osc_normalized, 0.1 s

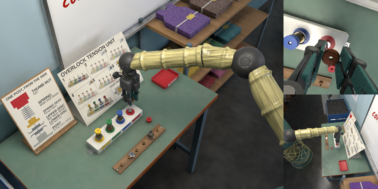R 911 14 136, 0 0 -100, 26 -97 0, 29. Camera 31 509 1291, 56 -36 -75, -54 -84 -1

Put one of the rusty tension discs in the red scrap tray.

[0.042, -0.109, 0.021, 0.000, 0.000, 0.000, 0.53]
